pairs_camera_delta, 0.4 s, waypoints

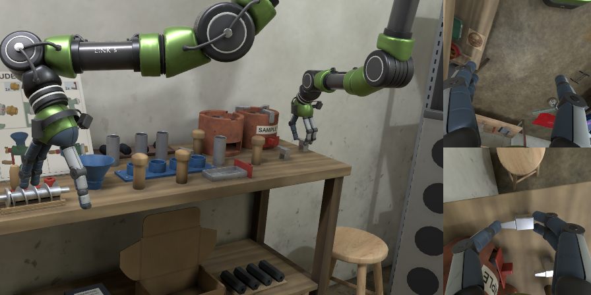R 292 -33 1763, 4 94 33, 52 27 -81, 50, tips 0 -34 145, 12 33 146, -12 33 147. L -293 75 857, -7 96 26, 84 20 -51, 126, tips 0 75 145, 12 -74 147, -12 -74 147. Base. Camera 457, 8 -96 -26

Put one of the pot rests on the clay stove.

R: position x=-35 y=-109 z=-25 rotation rx=+4.1 ry=-18.6 rz=-8.0 grip=-15 thumb thumb_x=+0 thumb_y=+14 thumb_z=-3 index index_x=+0 index_y=-12 index_z=-2 middle middle_x=+0 middle_y=-12 middle_z=-2 | L: position x=+0 y=+0 z=+0 rotation rx=+0.1 ry=+0.0 rz=-0.1 | base forward=+0 left=+0 turn_left=+0.0
